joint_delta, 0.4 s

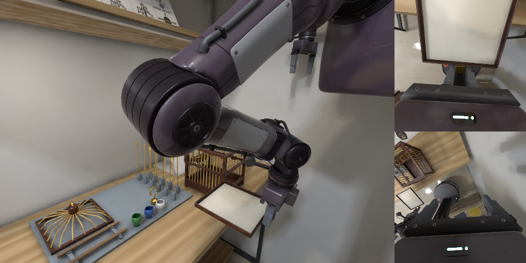R joints -17 139 23 111 -68 42 138, 438 -313 528, 0 0 -100, 0 -100 0, 110. L joints 6 53 -75 125 -32 -70 133, 172 133 119, 12 2 -99, 36 -93 3, 23. Torso joints 945. Base. Camera -111 544 487, 83 -50 -27, -51 -86 4

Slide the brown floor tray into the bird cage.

R500501500499500501499500 L499298485365521425468477 T499 B500500500
